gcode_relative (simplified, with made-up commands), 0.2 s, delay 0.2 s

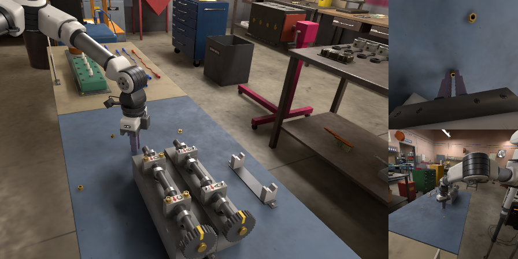R 689 -95 17, -1 0 -100, 74 67 0, 9. Base. Camera 357 -744 530, 56 64 -52, 77 -63 6

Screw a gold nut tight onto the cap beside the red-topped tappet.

G91 G1 X2.3 Y-26.6 Z32.2 A0.1 B0.0 C8.8 S0.0
